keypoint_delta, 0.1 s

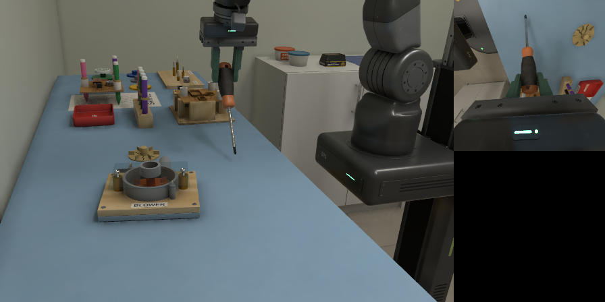R 1 192 889, -5 98 21, -97 0 -25, 33. Base. Camera 1172, 1 38 92, 100 -3 0

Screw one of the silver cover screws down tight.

R513489453477481550492481554 B500500500
